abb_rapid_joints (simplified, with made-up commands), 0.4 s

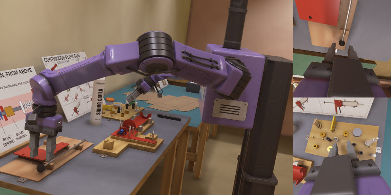R joints 126 119 47 113 -88 -52 2, 454 -513 69, 67 10 -74, 15 -99 0, 30. L joints 113 42 40 74 -40 -75 -62, 590 354 62, 0 0 -100, -98 19 0, 41. Torso joints 769. Base. Camera 227 1367 492, 7 -98 -21, -99 -10 12
T_ROB_R: MoveAbsJ [125.7,119.5,47.2,113.0,-88.0,-52.3,2.3], v10, fine, tool0;
T_ROB_R: g_MoveTo 30.2;
T_ROB_L: MoveAbsJ [112.5,41.6,40.0,73.8,-40.4,-75.1,-61.8], v10, fine, tool0;
T_ROB_L: g_MoveTo 41.3;
Set_torso [769.4];
Set_base [0.0,0.0,0.0];

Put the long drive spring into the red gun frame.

T_ROB_R: MoveAbsJ [132.1,114.0,42.4,103.0,-65.3,-59.2,-24.6], v100, fine, tool0;
